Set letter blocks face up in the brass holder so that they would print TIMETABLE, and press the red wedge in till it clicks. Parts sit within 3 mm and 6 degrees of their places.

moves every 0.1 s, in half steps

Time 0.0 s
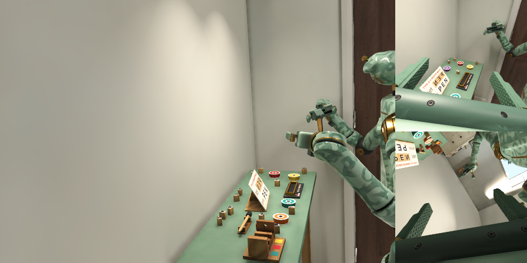C510 R637570651461507408587470460110e704618680 L580565526501506600598520498110e629615461

hold
B500504500
B498513500
L499500496 B497524500
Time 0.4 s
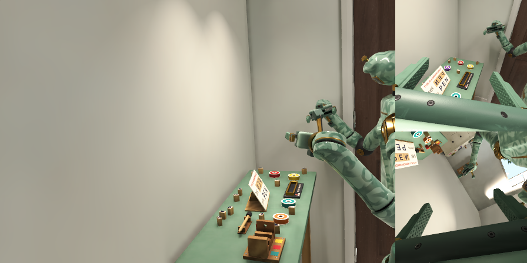C510 R636570648460507408587470460110e703618678 L579565523501507600598520498110e628615459

B496534500
B494540500
R500498498 B494543500
B495542500
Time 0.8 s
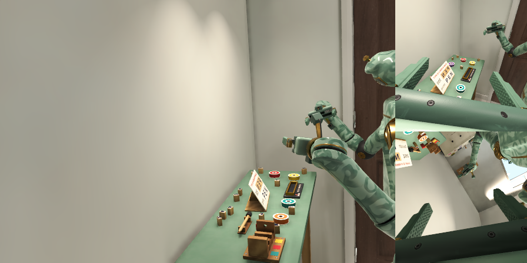C510 R629570630461507408587470460110e697618662 L572565506501506600598520498110e621615443

B495536500
B496528500
B498517500
L503498505
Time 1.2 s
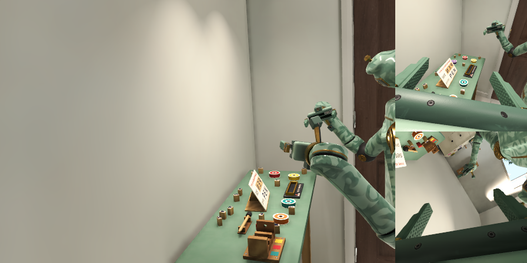C510 R625570620461507408587470460110e692618650 L568566495501506600598520498110e616615431

hold
hold
hold
hold
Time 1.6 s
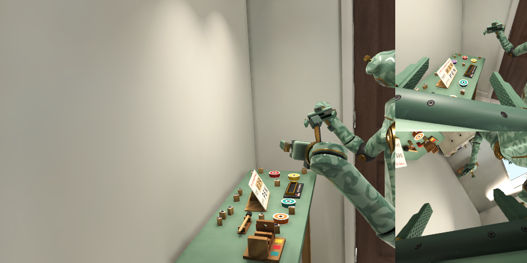C510 R625570621461507408587470460110e692618650 L568566496501506600598520498110e616615431

hold
hold
hold
R502492498e511486506 L502492498e502492498
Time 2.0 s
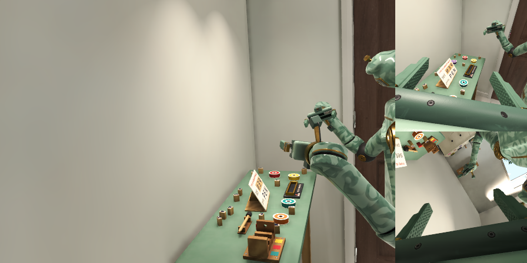C510 R625570621461507408587470460110e692618650 L568565496501506600598520498110e616615431

R502480498e522468512 L502480498e503480494
R504470499e524456512 L504472499e505468493
R502464498e523448508 L502464498e507460493
R500456500e523440508 L502456498e505452493
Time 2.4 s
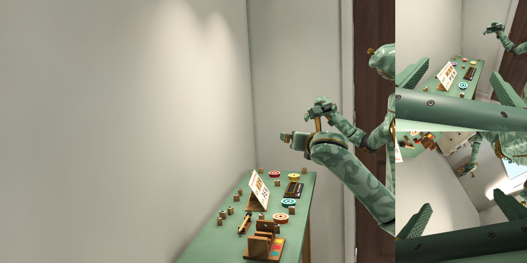C510 R626563620461507408587470460110e697609653 L569559496501506600598520498110e617608430

R502450500e519436509 L502450498500500502500e501450492
R502448500e515440509 L502450500e499450492
R502454500500500502500e511446504 L500454500e501454492
R500460500e512450502 L500460500e505456495
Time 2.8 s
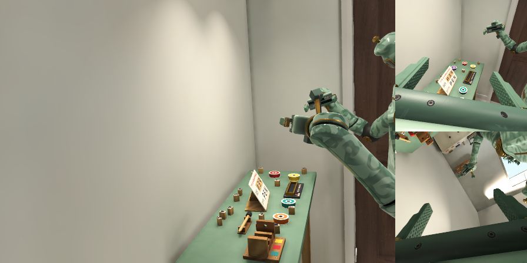C510 R626553620461507408587470461110e700595654 L569548496501507600598521498110e617597428

R500460500e510448502 L500460500e505456495
R500458500e510448502 L500458500e505456495
R502460500e510450500 L500460500e505458495
R502460500e508452499 L500460500e505456495
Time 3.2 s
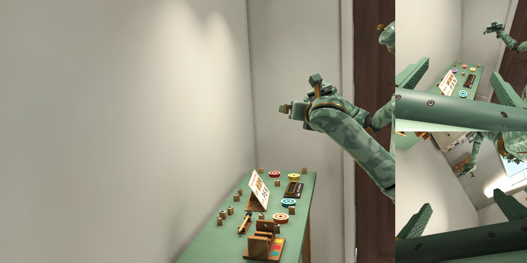C510 R626543620461507408587471461110e702584655 L569538496501506600598521498110e618587427

R500460500e508452499 L500460498e505458495
R500460500e508450501 L502460498e505458495
R500462500e508452499 L502462500e505458495
R500460500e506452499 L500460500e505456497
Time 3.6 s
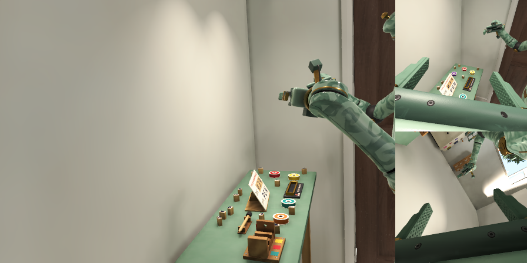C510 R626535620461507408587471461110e704573655 L569531496501507600598521498110e619577426

R500458500e506450499 L500458500e503456496
R500458500e508450501 L500458500e503456496
R500462500e508454499 L500460500e503456494
R500462500e506454499 L500462500e505458495
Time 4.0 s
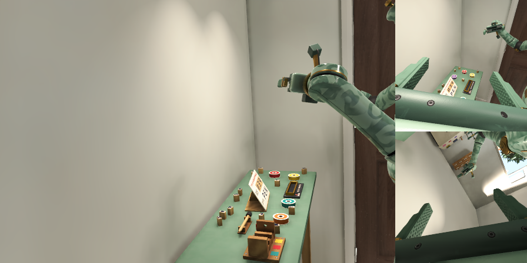C510 R625525620461507408587471461110e705562655 L569520496501507600598521498110e619567425

R500462500e506454499 L500462500e505458497
R502460500e506452501 L500460500e503456496
R502460500500500498500e506452501 L500460500500500498500e503458496
R500462500e506452501 L500462500e503458496
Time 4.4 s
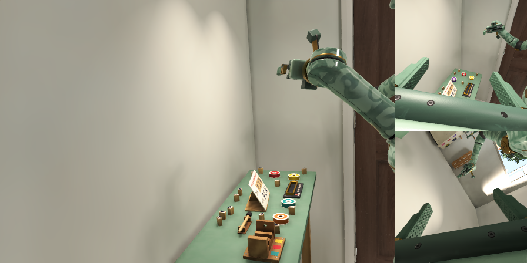C510 R626516621461507408587470461110e706551655 L568512496501506600598520498110e620557424

R498464500e508454501 L500464500e505458497
R500474500e510458500 L500474500e509464497
R500484502e510470500 L500484500e507474497
R500492500e506486501 L500492500
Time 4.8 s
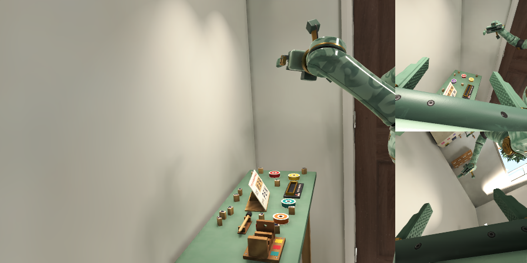C510 R625511621461507408587470461110e708542655 L568507496501506600598520498110e621549424

Re504496503
R500498500
hold
hold
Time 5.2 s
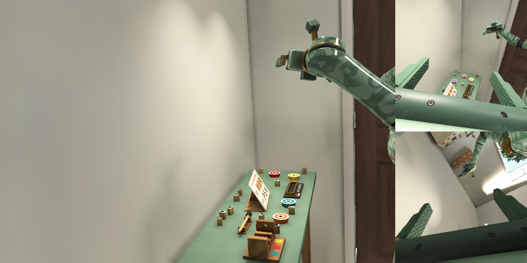C510 R625511621461507408587470461110e708542655 L568507496501506600598520498110e621549423

hold
R500498500498502500500
R496496499496502501500
R492490499492504501500
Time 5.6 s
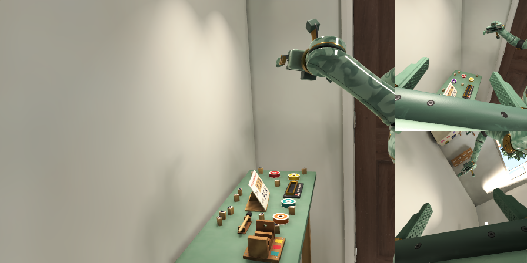C510 R625511621460505409586469460110e708542655 L568507496501506600598520498110e621549423

R486486498486508500500e503510494
R482484499480510500500e505512493
R479480502474512499500e506518491
R476476508468516498500e506524489
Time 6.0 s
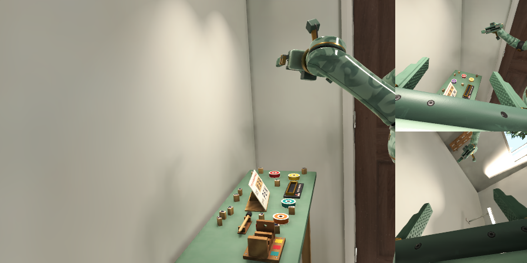C510 R620507621452490413583462459110e709545653 L568507496501506600598520498110e621549423

R473474514462518497500e507528485
R472470521456520496500e507530481
R470470531448522493500e510532479
R470476545441522489500e512534478
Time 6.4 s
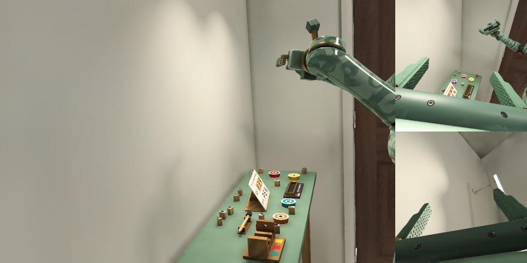C510 R614501627438463430574444464110e710551650 L568507496501506600598520498110e621549423

R471482558435522488500e512536476
R473492572429524485500e515538472
R475508585424524482500e518538469
R479526594418524479500e520538467
